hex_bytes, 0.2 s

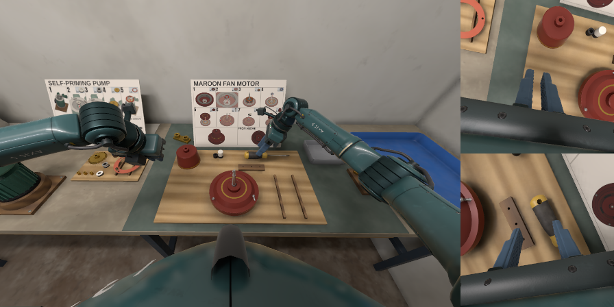R 123 452 486, -42 91 5, 24 6 97, 47. L -222 350 339, 1 88 47, 100 0 -2, 13. Base. Head 0 45. Camera 1336, 0 70 71, 100 0 0

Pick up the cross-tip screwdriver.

78A8A27D788688264E934800800800800800800E28800800800800800
